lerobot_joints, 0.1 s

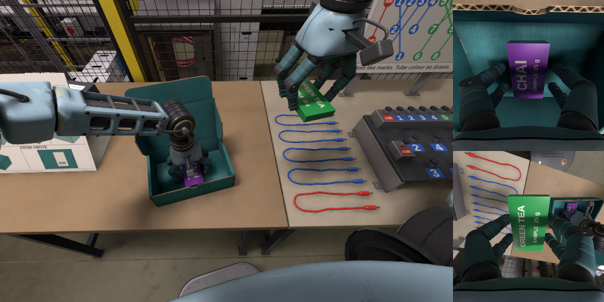R joints 139 62 -106 118 -57 104 146, 360 -239 343, 0 0 -100, 0 100 0, 50, tips 19 -33 131, 19 34 131, -19 34 131, -19 -33 131. L joints 105 5 -128 87 -70 56 162, 452 -1 35, 0 0 -100, -1 100 0, 70, tips 19 43 131, 19 -43 131, -19 -43 131, -19 43 131. Torso joints 676. Base. Camera 124 -22 566, 56 -16 -81, -28 -96 0
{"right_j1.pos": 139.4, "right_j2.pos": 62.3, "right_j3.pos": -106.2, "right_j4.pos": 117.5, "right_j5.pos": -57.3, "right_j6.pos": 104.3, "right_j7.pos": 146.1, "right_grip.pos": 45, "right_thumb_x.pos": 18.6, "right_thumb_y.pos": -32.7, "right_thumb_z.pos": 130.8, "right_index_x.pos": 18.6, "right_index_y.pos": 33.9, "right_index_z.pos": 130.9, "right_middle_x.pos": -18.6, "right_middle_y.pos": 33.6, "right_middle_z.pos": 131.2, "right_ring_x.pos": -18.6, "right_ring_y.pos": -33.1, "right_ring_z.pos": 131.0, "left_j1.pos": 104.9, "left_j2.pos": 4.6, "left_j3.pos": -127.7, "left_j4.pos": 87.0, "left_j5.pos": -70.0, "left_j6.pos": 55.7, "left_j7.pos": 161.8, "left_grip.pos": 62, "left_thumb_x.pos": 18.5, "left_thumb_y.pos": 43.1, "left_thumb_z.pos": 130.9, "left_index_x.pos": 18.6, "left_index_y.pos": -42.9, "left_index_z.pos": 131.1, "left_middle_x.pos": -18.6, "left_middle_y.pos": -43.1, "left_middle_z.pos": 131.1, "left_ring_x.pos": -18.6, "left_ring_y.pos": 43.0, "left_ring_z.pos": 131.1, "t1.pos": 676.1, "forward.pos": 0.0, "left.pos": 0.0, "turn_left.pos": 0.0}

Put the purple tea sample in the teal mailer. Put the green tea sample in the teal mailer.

{"right_j1.pos": 137.0, "right_j2.pos": 59.4, "right_j3.pos": -106.9, "right_j4.pos": 118.9, "right_j5.pos": -58.3, "right_j6.pos": 99.9, "right_j7.pos": 148.8, "right_grip.pos": 32, "right_thumb_x.pos": 18.6, "right_thumb_y.pos": -23.7, "right_thumb_z.pos": 129.5, "right_index_x.pos": 18.6, "right_index_y.pos": 19.2, "right_index_z.pos": 128.3, "right_middle_x.pos": -18.6, "right_middle_y.pos": 20.0, "right_middle_z.pos": 128.7, "right_ring_x.pos": -18.6, "right_ring_y.pos": -20.3, "right_ring_z.pos": 128.6, "left_j1.pos": 108.5, "left_j2.pos": 6.3, "left_j3.pos": -125.7, "left_j4.pos": 89.5, "left_j5.pos": -68.2, "left_j6.pos": 58.2, "left_j7.pos": 161.7, "left_grip.pos": 63, "left_thumb_x.pos": 18.5, "left_thumb_y.pos": 43.9, "left_thumb_z.pos": 130.9, "left_index_x.pos": 18.6, "left_index_y.pos": -43.8, "left_index_z.pos": 131.0, "left_middle_x.pos": -18.6, "left_middle_y.pos": -43.5, "left_middle_z.pos": 131.1, "left_ring_x.pos": -18.6, "left_ring_y.pos": 44.2, "left_ring_z.pos": 131.1, "t1.pos": 676.2, "forward.pos": 0.0, "left.pos": 0.1, "turn_left.pos": 0.0}
